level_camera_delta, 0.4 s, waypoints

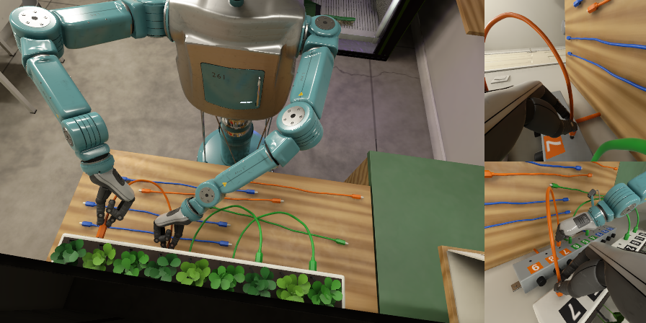R -300 681 171, -42 56 -71, 86 50 -12, 0, tips 15 38 125, 17 56 127, 7 44 65. L -185 843 137, -15 65 -75, 98 0 -19, 0, tips 16 -37 125, 16 -54 126, 6 -45 64. Base. Camera 975, 3 90 44, 100 -3 0

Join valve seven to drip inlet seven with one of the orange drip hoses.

R498501494500500500500t501516494i502485495m500501499 L502502490499499500501t500484495i503516494m500500500
